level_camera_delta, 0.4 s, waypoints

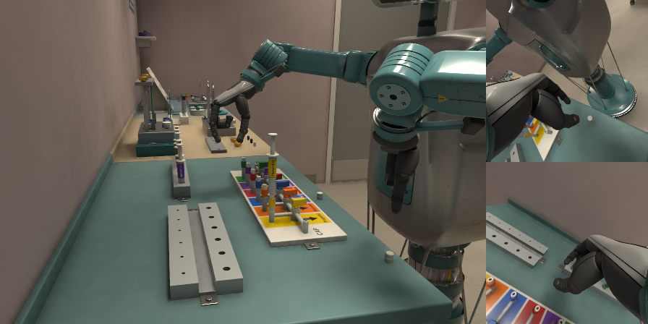R -33 183 892, 1 96 -27, -98 -4 -19, 22, tips 16 21 124, 16 73 125, 6 43 74. L 248 223 588, 0 100 0, -32 0 -95, 16, tips 15 -25 125, 16 -69 125, 6 -43 74. Base. Camera 335, 0 26 96, 100 0 0

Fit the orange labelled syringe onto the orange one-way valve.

R410494627502500498501t500499500i500500500m500500500 L500500500500500500501t500500500i500501499m500500500 B500500500
